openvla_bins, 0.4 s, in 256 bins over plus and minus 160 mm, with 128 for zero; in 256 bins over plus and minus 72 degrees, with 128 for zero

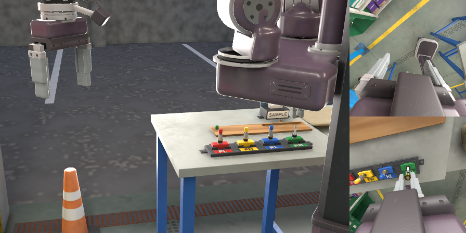R 414 -10 1410, -1 94 34, 98 -6 20, 18. L -210 -60 791, -1 94 33, 53 -27 80, 94. Base. Camera 562, 1 -94 -33

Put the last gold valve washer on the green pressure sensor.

128 131 128 128 128 128 0 128 128 129 128 128 128 255 128 128 128
